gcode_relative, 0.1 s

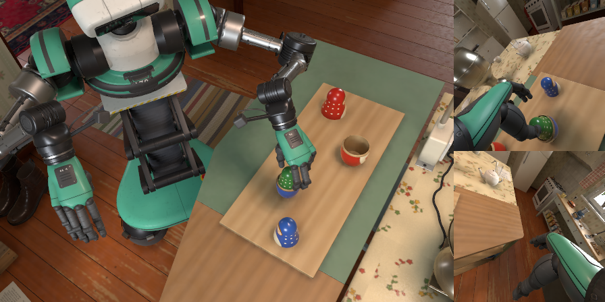R 577 -187 1037, 0 0 -100, 100 0 0, 96, tips 15 -12 123, 21 106 124, 4 106 125, -13 107 122, -28 104 102. L 592 266 919, 1 -1 -100, -99 -12 -1, 59, tips 14 -10 124, 24 -84 125, 6 -84 125, -10 -41 65, -21 -38 59. Camera 1080 -20 1774, -58 16 -80, 35 93 -7

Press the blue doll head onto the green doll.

T2 G91 G1 X19.0 Y-9.4 Z-0.8 A0.2 B0.5 C0.0 S59.4
T2 M100 (ring) 0.0 1.0 0.2
